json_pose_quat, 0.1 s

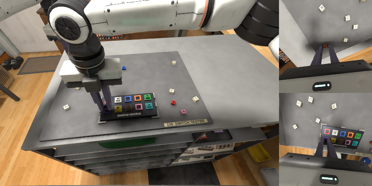R 366 111 62, -2 2 -100, 11 -99 -2, 15. L 630 288 51, 0 0 -100, -98 22 0, 26. Base. Head 0 52. Camera 145 0 411, 62 0 -79, 0 -100 0
{"right": {"position": [0.366, 0.111, 0.062], "rotation": [0.009, -0.998, -0.055, 0.007], "gripper": 0.015}, "left": {"position": [0.630, 0.288, 0.051], "rotation": [0.001, -0.626, 0.780, 0.002], "gripper": 0.026}, "base": [0.000, 0.000, 0.000], "head": [0.000, 0.906]}

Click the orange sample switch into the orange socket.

{"right": {"position": [0.366, 0.110, 0.061], "gripper": 0.012}, "left": {"position": [0.630, 0.288, 0.049]}}
